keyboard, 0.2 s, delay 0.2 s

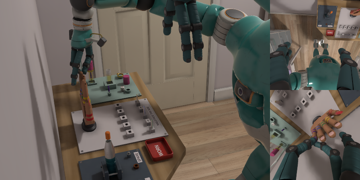R -194 505 1042, -10 99 -2, -42 -6 -91, 26, tips 0 -6 142, 12 74 147, -12 2 143. L 77 276 697, 0 100 0, -25 0 97, 126, tips 0 75 145, 12 -74 147, -12 -74 147. Base. Camera 1484, -3 49 87, 100 5 0

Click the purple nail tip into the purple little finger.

R> x15 middle 0 -7 -2
